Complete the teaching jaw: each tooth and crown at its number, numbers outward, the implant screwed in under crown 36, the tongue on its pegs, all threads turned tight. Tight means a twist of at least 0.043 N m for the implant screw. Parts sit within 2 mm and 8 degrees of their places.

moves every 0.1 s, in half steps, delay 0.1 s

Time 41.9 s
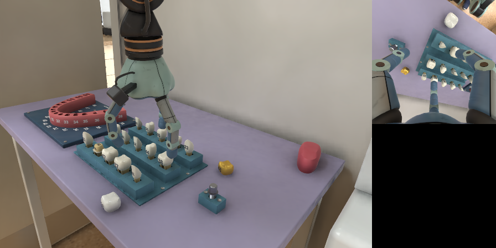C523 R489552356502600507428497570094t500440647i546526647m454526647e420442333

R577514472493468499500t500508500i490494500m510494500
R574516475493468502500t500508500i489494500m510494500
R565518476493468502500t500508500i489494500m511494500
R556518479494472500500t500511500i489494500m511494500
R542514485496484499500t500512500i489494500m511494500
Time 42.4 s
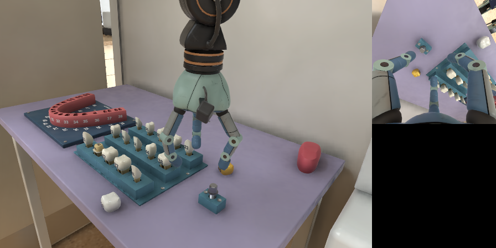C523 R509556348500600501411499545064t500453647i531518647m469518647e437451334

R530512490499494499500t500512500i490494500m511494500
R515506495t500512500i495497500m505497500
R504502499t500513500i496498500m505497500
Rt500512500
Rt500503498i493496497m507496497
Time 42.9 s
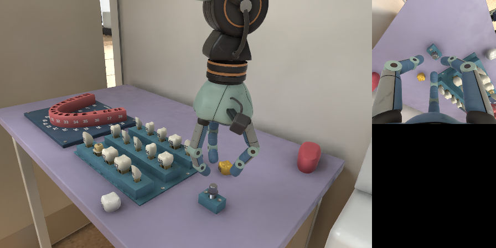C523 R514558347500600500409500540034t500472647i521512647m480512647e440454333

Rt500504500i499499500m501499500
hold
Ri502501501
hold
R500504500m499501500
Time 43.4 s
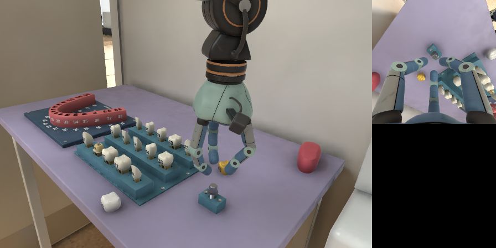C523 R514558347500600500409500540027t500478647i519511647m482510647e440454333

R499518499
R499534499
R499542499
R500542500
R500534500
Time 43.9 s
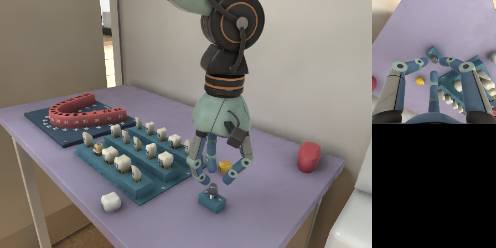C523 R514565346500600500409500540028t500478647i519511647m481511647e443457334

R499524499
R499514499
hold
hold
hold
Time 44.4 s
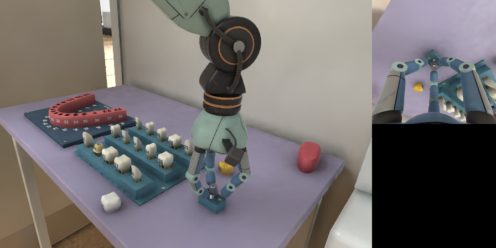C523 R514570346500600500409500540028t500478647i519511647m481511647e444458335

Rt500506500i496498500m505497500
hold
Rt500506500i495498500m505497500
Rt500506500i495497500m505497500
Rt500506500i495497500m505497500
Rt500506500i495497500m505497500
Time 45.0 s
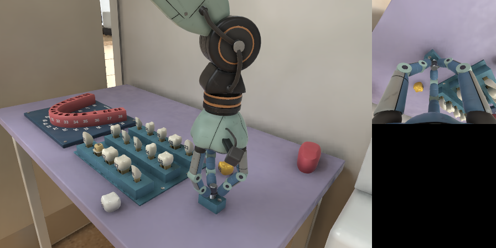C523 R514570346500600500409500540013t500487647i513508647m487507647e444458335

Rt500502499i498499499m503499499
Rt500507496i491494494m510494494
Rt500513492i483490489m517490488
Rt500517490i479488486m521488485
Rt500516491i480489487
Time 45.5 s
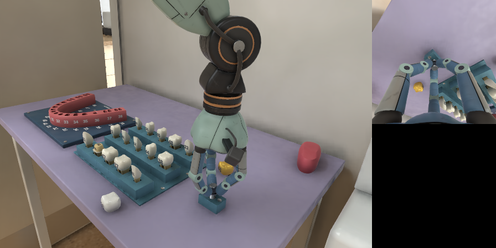C523 R514570346500600500409500540009t500489646i512507646m489506646e444458334

Rm519489487
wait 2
R500492500
R500478500
R500460500500496500500
R500446500500488500500
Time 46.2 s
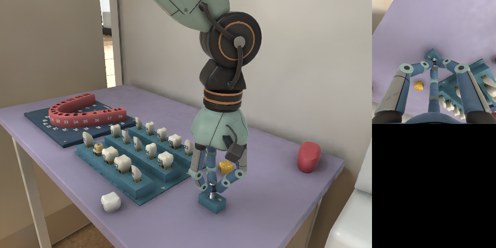C523 R514566346500600500408500540009t500489646i512507646m489506646e442456334

R493434507500480500500
R482428519500474500500
R467438537500470500500
R449460556500470500500
R433482569499470501500
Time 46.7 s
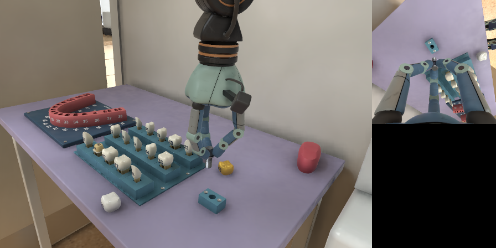C523 R508550352501600500402501519009t500489646i512507646m489506646e431448335

R426494576500470503500
R425500581501470501500
R425504581501470501500
R425504578501470501500
R425502578500470500500
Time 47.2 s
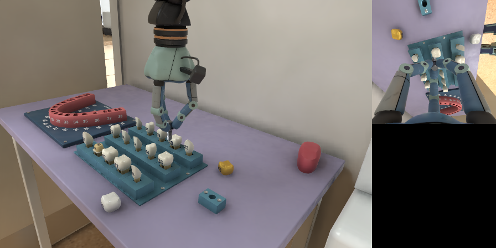C523 R488549373500600500400500490009t500489646i512507646m489506646e420444339

R424502579500470500500
R425502578501470501500
R424504579501468501500
R424504579501468501500
R424504579501470501500
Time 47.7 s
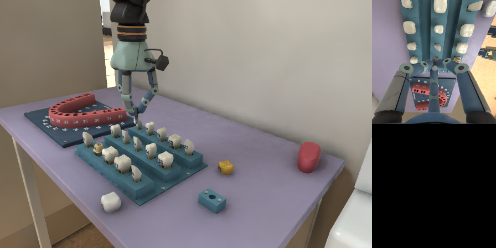C523 R468550394501600499408501462009t500489646i512507646m489506646e413443344

R425504581501470501500
R428506578501470501500
R431508572500470503500
R436512566501470501500
R439514566501470501500
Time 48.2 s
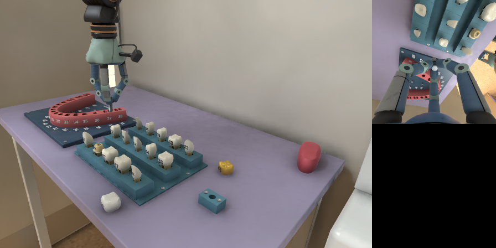C523 R448551415500600499422500437009t500489646i512507646m489506646e410445352

R442514561501470501500
R449514553501470501500
R460512542501468501500
R471510530501468501500
R483506517501478501500
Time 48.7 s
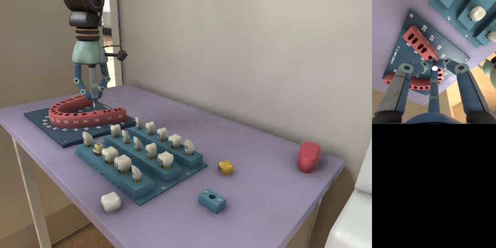C523 R434555429500600500444500417009t500489646i512507646m489506646e408449360

R493502507500490500500
hold
hold
R500500500501500501500t501515492i480488486
hold
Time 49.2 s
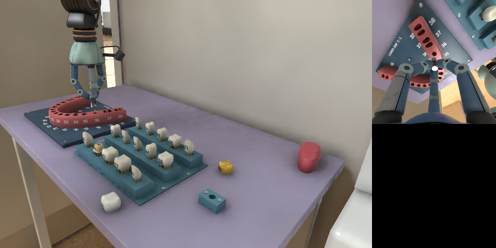C523 R433555431500600500450500413009t500489646i512507646m489506646e408449361

hold
hold
R503508500497500497500
R507514501494500494500
R507518501494500494500
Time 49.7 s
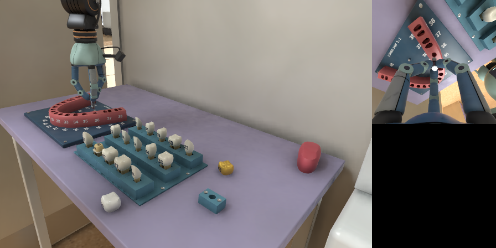C523 R434557431502600498450499413009t500489646i512507646m489506646e408450362

R504518501
R503514500499500499500
R501510499
R500506500
hold
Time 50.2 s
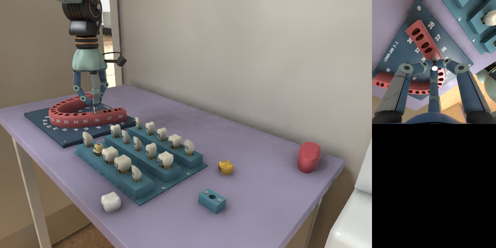C523 R434560431503600496450498413009t500489646i512507646m489506646e409452364

hold
R500506500
R501512499503500503500
R500514497t501515492m519490488
R500514497503500503500
R501512499506500503500
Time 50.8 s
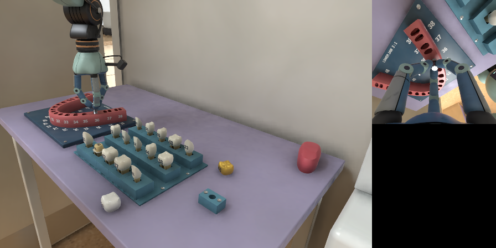C523 R434563431502600498450499413009t500489646i512507646m489506646e410452365

R501508499506504503500
R499504499501520501500
R499502499499540501500
R500502500500570500500
R501500499500596500500
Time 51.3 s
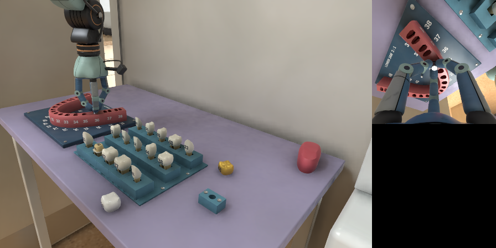C523 R434564431500600500432500426009t500488646i512506646m489506646e410452364

R499500499500606500500
R499500499499608501500
R499500499499608501500t501515491i480490487m519491488
R500500500500608500500
R500500500499608499500
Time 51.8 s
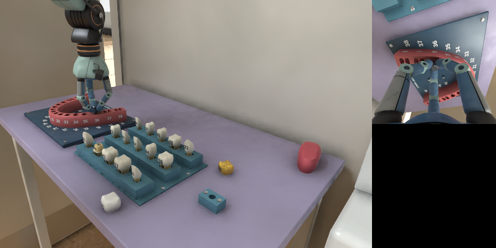C523 R434564430500600500402500517009t500488646i512506646m489506646e410452364

R500500500499608501500
R499500501500610500500
R499500501500610500500
R499500501500608500500
R499500501499610501500
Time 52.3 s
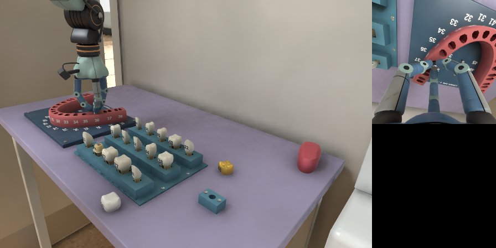C523 R434565430500600500464500593009t500488646i512506646m489506646e410452364

R499500501499608501500
R500500500500608500500
R499500501500608500500
R499500501500610500500
R500500503500608500500
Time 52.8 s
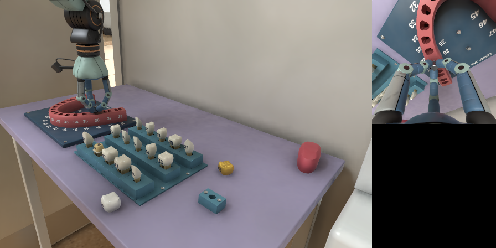C523 R434565430500600500560500580009t500488646i512506646m489506646e410452364

R501500501500610500500
R501500501500608500500
R501500501500608500500
R501500501501610501500
R501500501501608501500
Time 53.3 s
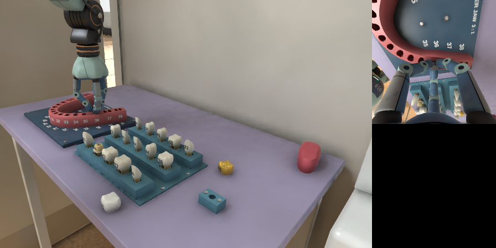C523 R434565430500600500599500490009t500488646i512506646m489506646e410452364

R501500501500608500500
R501500501500608500500
R500500500500608500500
R501500499500610500500
R501500499500608500500
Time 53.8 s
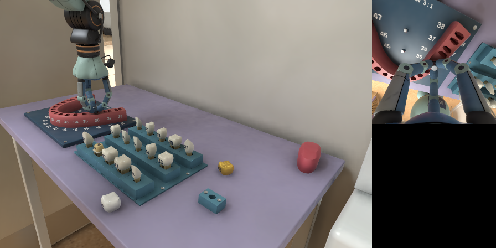C523 R434565431500600500543500410009t500488646i512506646m489506646e410452364

R501500499500600500500
R501500499500566500500
hold
hold
hold
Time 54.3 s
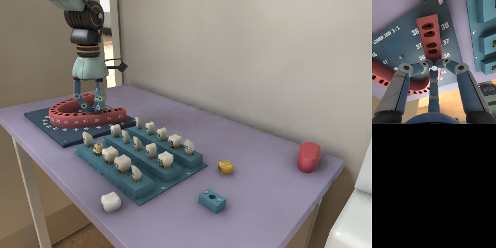C523 R434565431500600501485501401009t500488646i511506646m489506646e410452364

Rt500508496i489495495m510495495
R500500500500494500500t500499500i499500500m501500500
R500500500500484500500t500498500i502501500m498501500
R500500500500470500500t500496500i504502500m497502500
R500500500500438500500t500494500i505503500m495503500
R500500500500408500500t500494500i505503500m495504500
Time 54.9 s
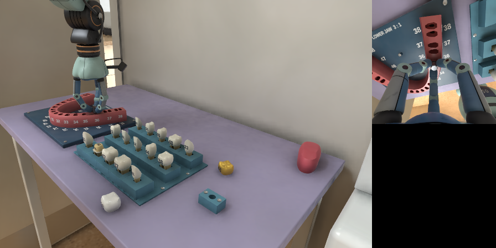C523 R434565431500600500503500400015t500485646i514508646m486507647e410452364

R500500500500394500500t500496500i502502500m497503500
R500500500500392500500t500499500m499501500
R500500500500390500500
R500500500500390500500
R500500500500390500500
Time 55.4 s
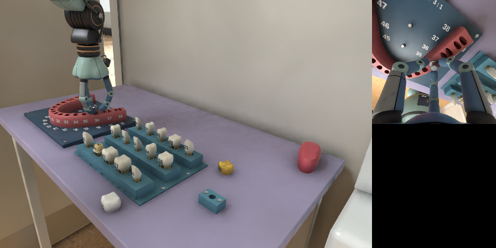C523 R434565431500600500586500449024t500480647i517510646m483510647e410452365

R500500500500392500500
R500500500501392501500
R500500500501390501500
R501500499500390500500
R500500500500392500500
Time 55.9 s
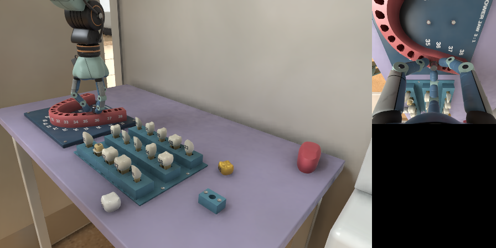C523 R434565431500600500588500547024t500480647i517510646m483510647e410452364

R500500500500390500500
R500500500500390500500
R500500500500390500500
R500502500500390500500
R500502500500390500500
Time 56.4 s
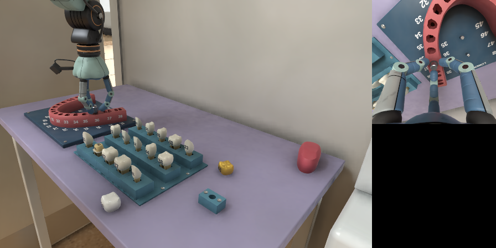C523 R434565430500600500504500600024t500480647i517510646m483510647e410452365

R500500500501392501500
R500498500501390501500
R500500500501392499500
R500500500501390499500
R500500500500390500500
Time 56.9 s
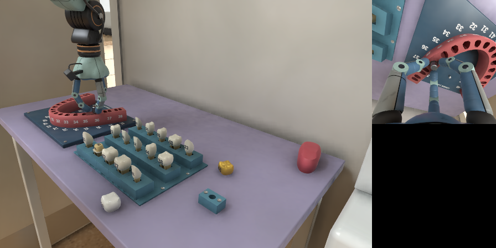C523 R434565430500600500416500555024t500480647i517510646m483510647e410452364

R500500500500392500500
R500500500500390500500
R500500500501392499500
R500500500501392499500
R499500499500390500500
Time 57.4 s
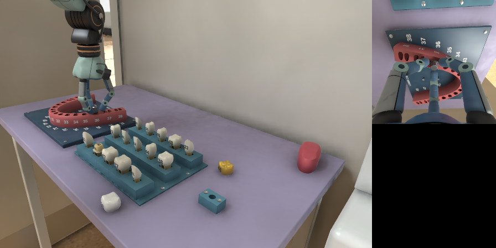C523 R434565431500600500410500457024t500480647i517510646m483510647e410452364

R500500500500398500500
R500500500500438500500
R500500500500478500500
hold
hold
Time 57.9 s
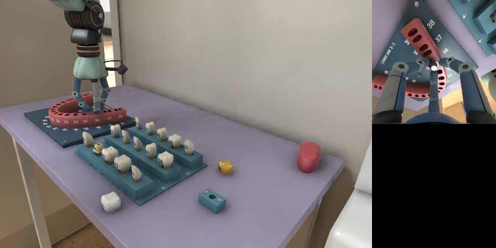C523 R434565430500600500450500414024t500480647i517510646m483510647e410452365

R500500500500502500500t500505500i496498500m504498500
R500500500500504500500
R500500500500504500500t500505500i496498500m505498500
R500500500500504500500t500505500i496497500m505497500
R500500500500506500500t500505500i496497500m505497500
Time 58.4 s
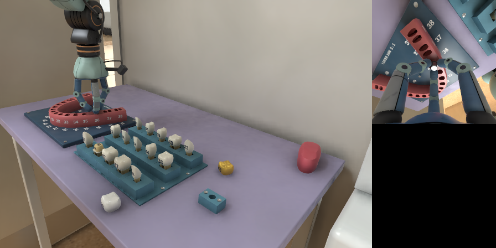C523 R434565430500600500447500415014t500486647i513508646m487508647e410452364

R500500500500508500500t500501500i496497500m505497500
R500500500500518500500t500504498i496497498m505497497
R500500500500534500500t500510495i488493493m512492492
R500500500500566500500t500516491i481490487m519488486
R500500500500594500500t500517490i480490486m520488486
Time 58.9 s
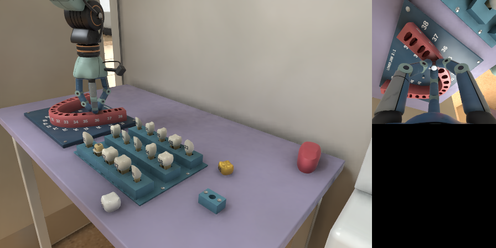C523 R434565430500600500424500435010t500487647i512506646m489507647e410452364

R500500500500604500500t500516491
R500500500500606500500i481490487m519488487
R500498500500608500500
R500498500499608501500
R500498500499608501500
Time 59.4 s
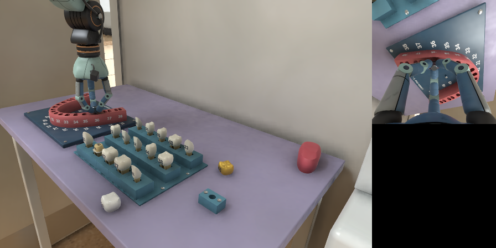C523 R434565430500600500405500530009t500488646i511506646m490507646e410452364

R500498500500606500500
R500498500500606500500
R500498500500606500500
R500498500499608501500
R500498500499610501500
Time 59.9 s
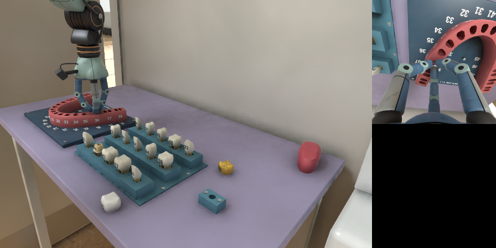C523 R434565430500600500474500597009t500488646i511506646m490507646e410452364

R500498500500610500500
R499498501500610500500
R499500501500608500500
R500500500500606500500
R500498500499608501500m517488488
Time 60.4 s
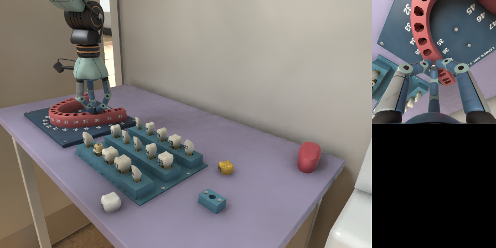C523 R434565430500600500569499573009t500488646i511506646m490506646e410452364

R500498500499610501500
R500500500500610500500
R499500501500606500500
R499498501500608500500
R500500500500608500500
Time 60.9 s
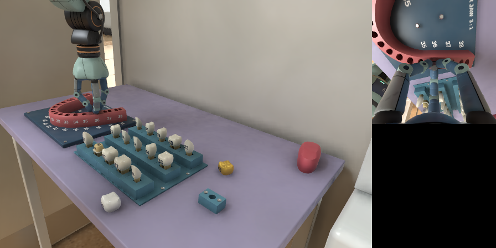C523 R434565430500600500598500478009t500488646i511506646m490507646e410452365

R500500500500606500500
R500498500500608500500
R500500500500608500500
R500500500500608500500
R500498500500608500500
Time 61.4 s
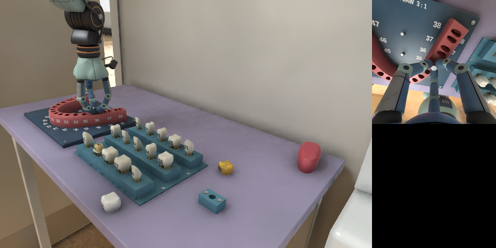C523 R434565430500600500533500406009t500488646i511506646m490506646e410452365

R500498500500600500500
R500498500500562500500i481491487m517487487
R500498500500522500500
hold
hold
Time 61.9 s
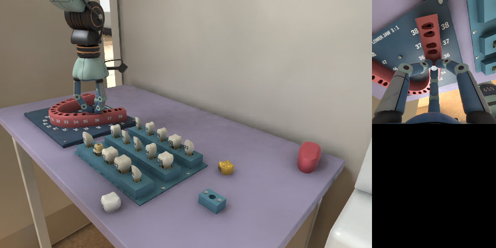C523 R434565430500600500486500401009t500488646i511506646m490506646e410452364

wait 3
R500496500
hold
hold
Rt500508496i490495495m509493495
R500496500500496500500t500499500i500499500m501500500
R500496500500486500500t500498500i502501500m498501500
R500498500500470500500t500496500i503502500m497502500
R500500500500438500500t500494499i505503499m495503499
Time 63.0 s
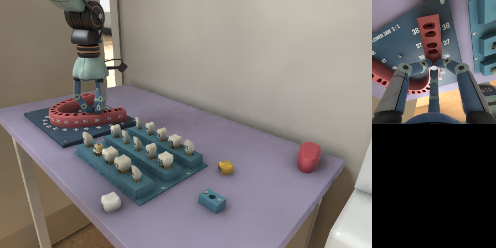C523 R434565430500600501494501400014t500485647i513507647m487508647e410452364

R499500499500408500500t500495500i505503500m495503500
R499500499500394500500i503502500m496502500
R500500500500392500500
R500500500500390500500
R500500500500392500500
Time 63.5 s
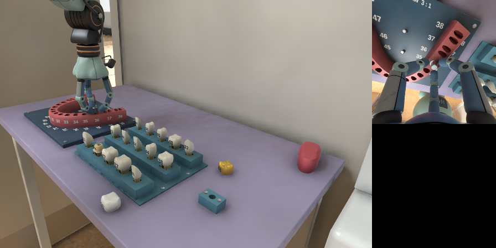C523 R434565430500600500574500433024t500480646i517510646m482510646e410452364

R500500500500392500500
R500502500501392501500
R500502500501392501500
R501500499501392499500
R500500500501392499500
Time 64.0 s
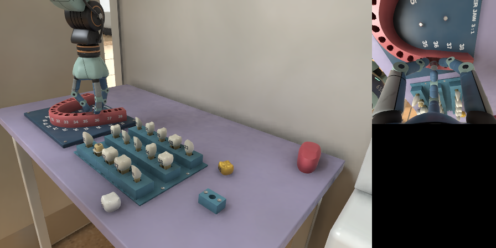C523 R434565430500600500596500528024t500480647i517510646m482510646e410452364

R500500500500390500500
R500500500500390500500
R500500500500390500500
R500500500500390500500
R500500500500392500500
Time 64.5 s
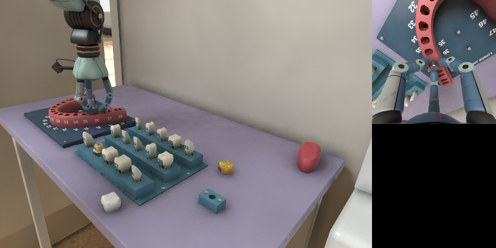C523 R434565430500600500525500597024t500480647i517510646m482510646e410452364

R500500500500392500500
R500500500500390500500
R500500500500392500500
R500500500500392500500
R500500500500390500500
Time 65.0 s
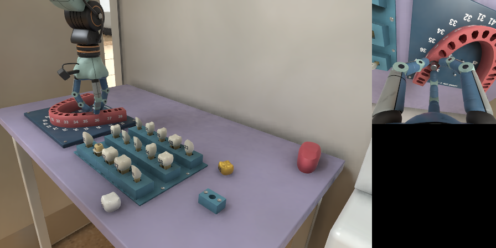C523 R434565430500600500430500571024t500480647i517510646m482510646e410452364

R500500500501392499500
R500500500501390499500
R500500500500392500500
R500500500500390500500
R500500500500390500500
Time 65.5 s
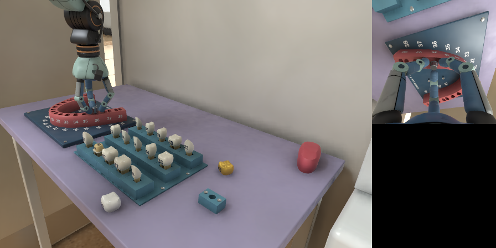C523 R434565430500600500403500476024t500480647i517510646m482510646e410452364

R500498500500392500500
R500500500500398500500
R500500500500436500500
hold
hold
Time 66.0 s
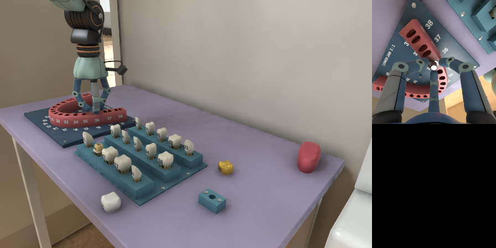C523 R434565430500600500449500414024t500480647i517510646m482510646e410452365

hold
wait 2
R500502500
hold
R500502500
hold
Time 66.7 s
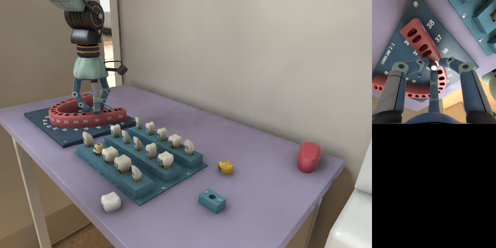C523 R434565430500600500448500414024t500480647i517510646m482510646e410452365

hold
Rt500505500i497498500m504498500
R500500500501504501500
Rt500505500i497498500m504498500
R500500500500504500500t500505500i497498500m504497500
R500500500500506500500t500505500i497498500m504497500
R500500500500508500500t500500499i497498500m504497500
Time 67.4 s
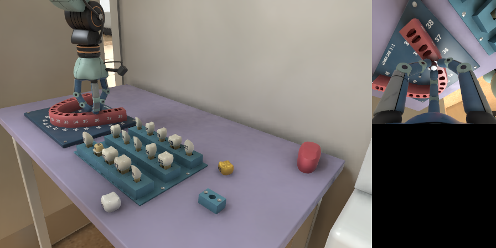C523 R434565430500600500446500416014t500486647i514508646m487508647e410452365

R500500500500518500500t500499499i496498500m502499500
R500500500500534500500t500505498i496498498m505497497
R500500500499564499500t500513495i489494493m512493492
R500500500499594499500t500515494i487493491m514491491
R500500500500606500500i486492491m515490490
